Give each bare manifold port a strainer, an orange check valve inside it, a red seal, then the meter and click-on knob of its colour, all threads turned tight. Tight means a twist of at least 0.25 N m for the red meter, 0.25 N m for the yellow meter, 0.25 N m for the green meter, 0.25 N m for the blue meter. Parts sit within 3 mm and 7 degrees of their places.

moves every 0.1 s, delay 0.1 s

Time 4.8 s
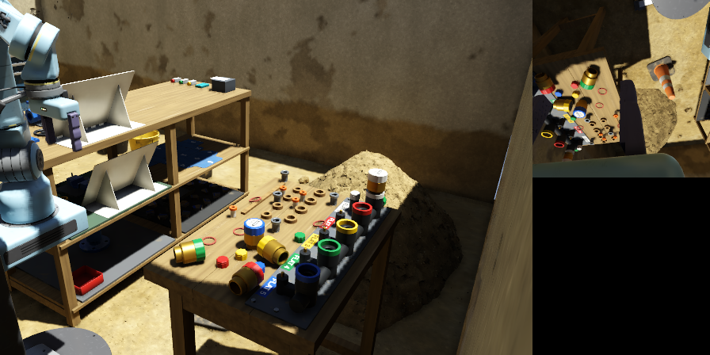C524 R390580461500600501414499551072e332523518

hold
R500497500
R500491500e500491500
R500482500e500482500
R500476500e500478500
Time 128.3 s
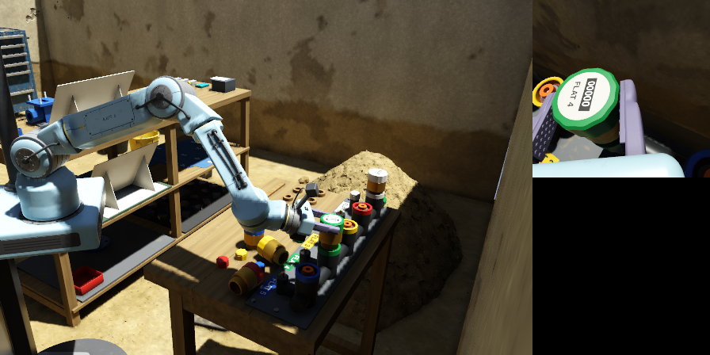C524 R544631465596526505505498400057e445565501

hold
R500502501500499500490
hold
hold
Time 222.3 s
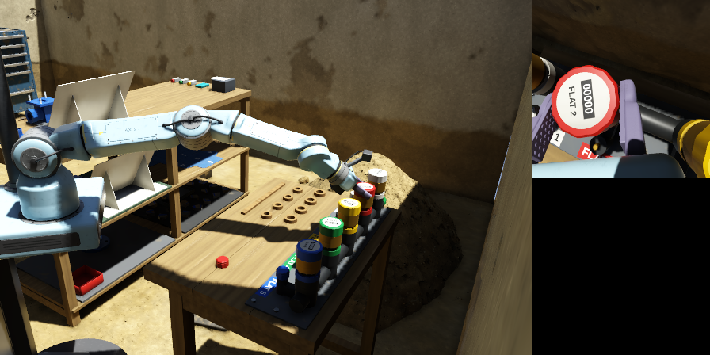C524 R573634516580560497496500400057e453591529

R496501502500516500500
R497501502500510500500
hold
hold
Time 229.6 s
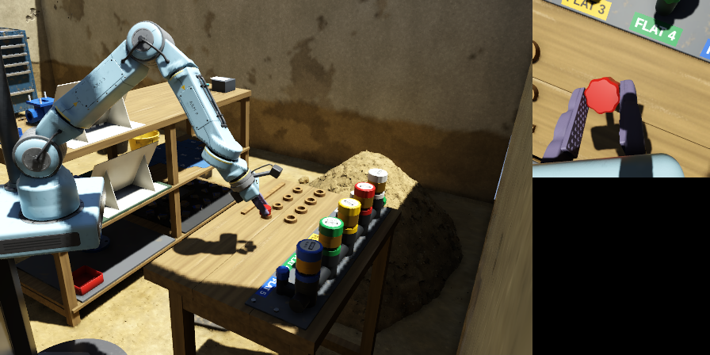C524 R504639499555583499500499400031e427539532

R533501529500510500500e508527537
R534502530500510499500e509539549
R536504532500510499500e510546548
R537505531500511499500
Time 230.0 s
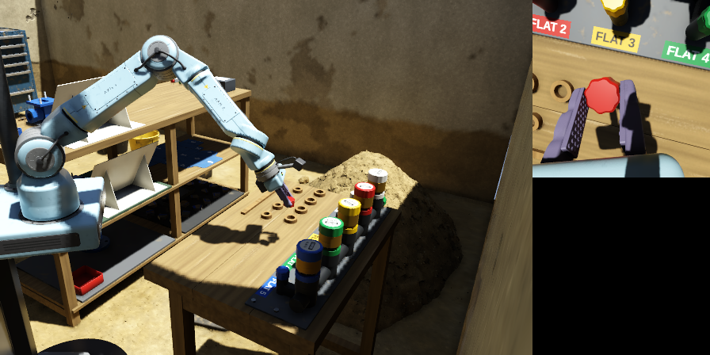C524 R520639511554584490485498401031e432551548

R538507530500512499500
R538509530500511499500e513557523
R538511530500511498500e514562516
R534513524499511498500
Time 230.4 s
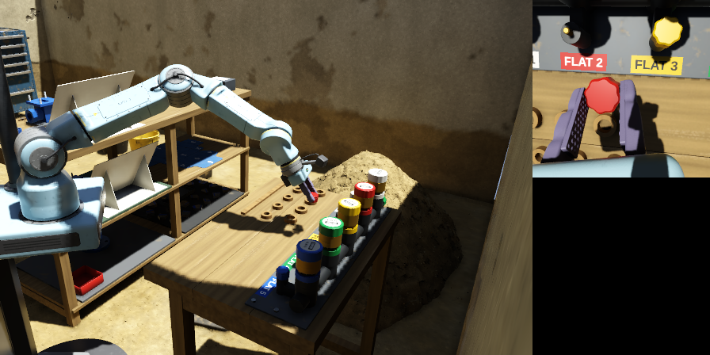C524 R537642523553583481469498405031e438574561

R530515518500511498500
R521512509500509498500
R509506502
hold
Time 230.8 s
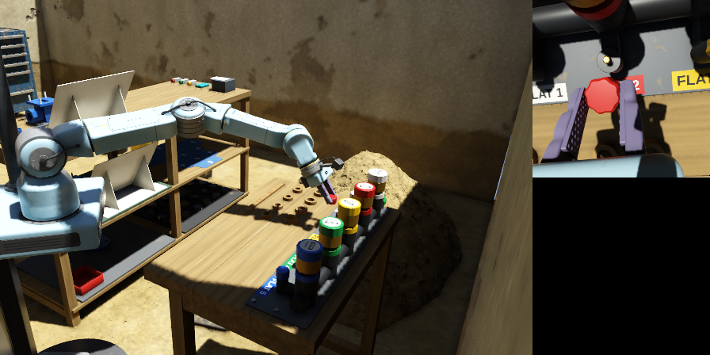C524 R550647531551581471455497411031e444594559

hold
R502501499
R511504493
R519507487
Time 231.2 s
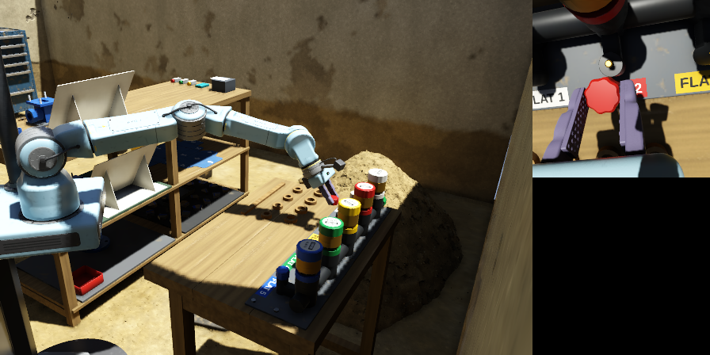C524 R551648531551581471454497411031e445595558

R516508488501500501500
R508506496
R502505500
R501507500
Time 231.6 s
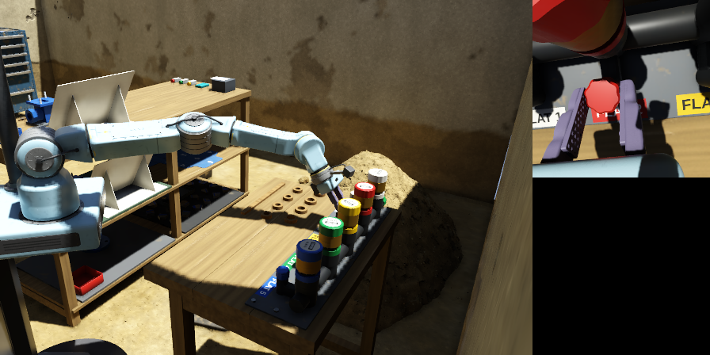C524 R557651527550582472454498411031e450601546

R500507500
R500510500
R500515500
R500520500
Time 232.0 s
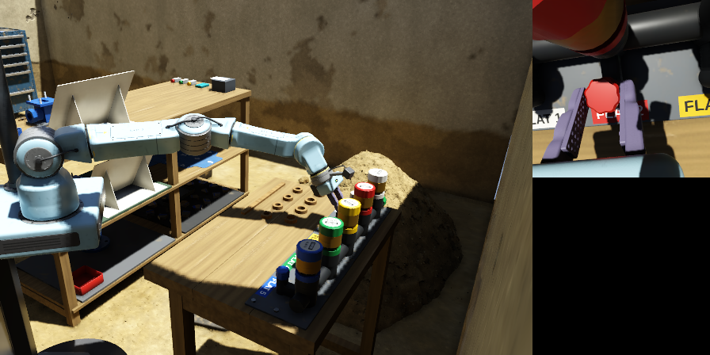C524 R557651527551581472454498411031e450601546

R501514500
R501518500
R501519500
hold
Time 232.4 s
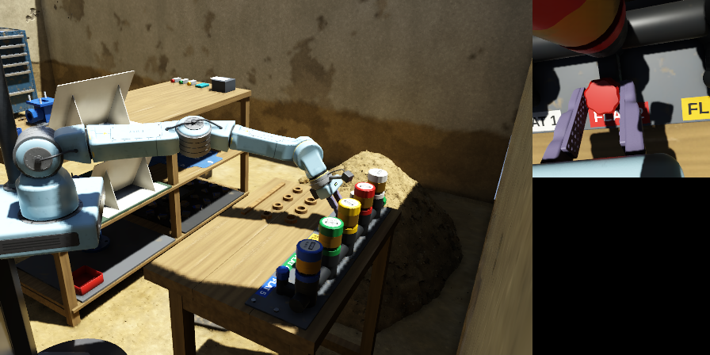C524 R557654527552581472454499411031e450603546

hold
R501508500
R501499500
R501497500
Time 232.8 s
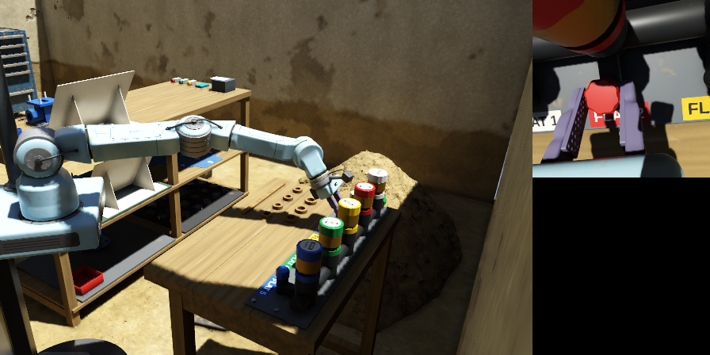C524 R557654527551581472454499411031e450603546

hold
hold
R501497500499500500510
R501497500499500500509
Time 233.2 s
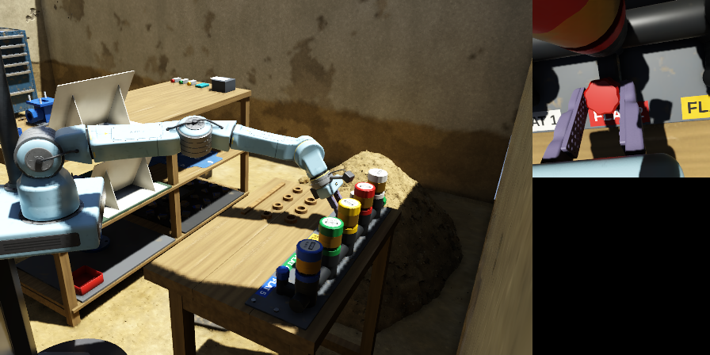C524 R557654527550582472454498411031e450603546

hold
hold
R499494500
R498485499
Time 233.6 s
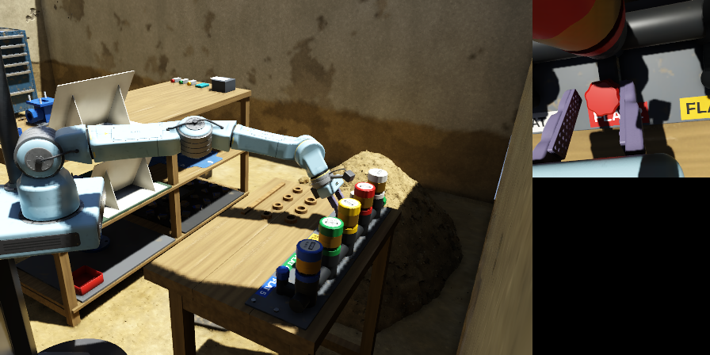C524 R557653526550582472454498411040e450603545

R493476498
R485470497
R476467498
R468467497
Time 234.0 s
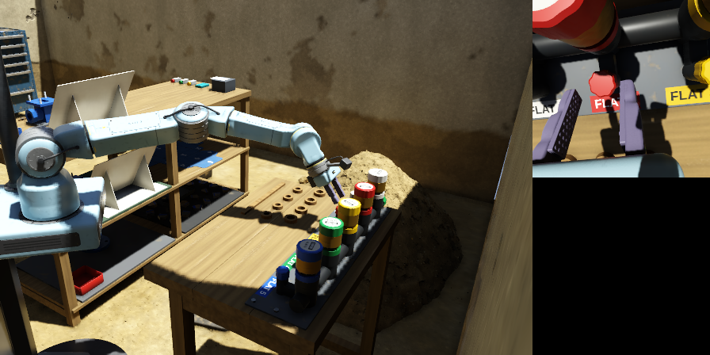C524 R552642526551582472454498411040e447594551

R463467496500500500532
R459466496
R458466495
R459466495
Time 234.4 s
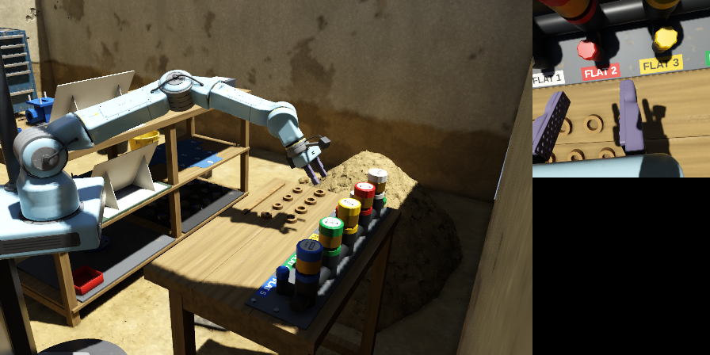C524 R536628525551581472454498411058e435575566

R462468495
R469473496
R480481497
R491490499
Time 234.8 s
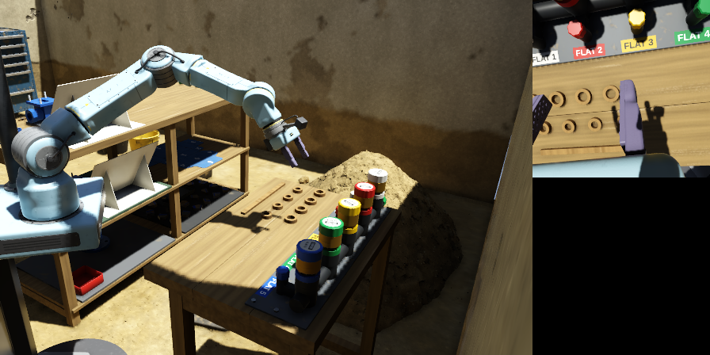C524 R521615524551581472455498411072e423559572

hold
hold
hold
hold
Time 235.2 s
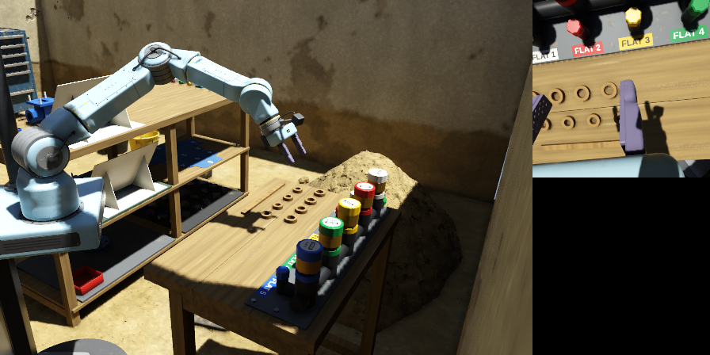C524 R519614524551582472454498411072e421557573

R500500500
hold
hold
hold
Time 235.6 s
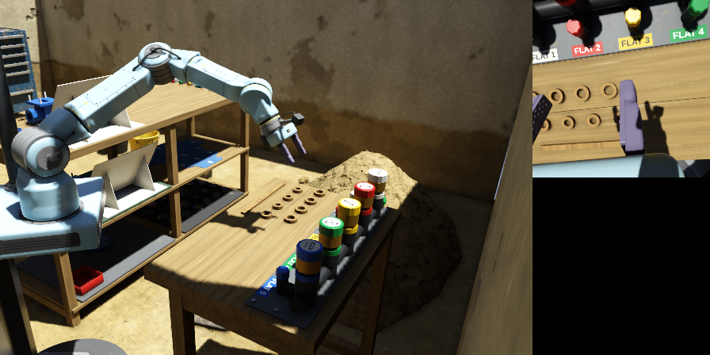C524 R519614524551582472454498411072e421557573

hold
hold
hold
hold
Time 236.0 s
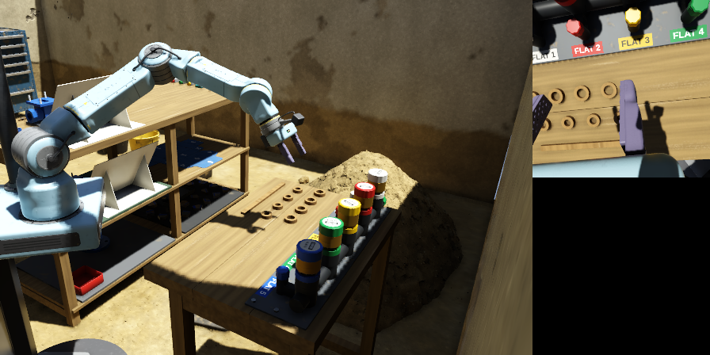C524 R519614524551582472454498411072e421557573

done
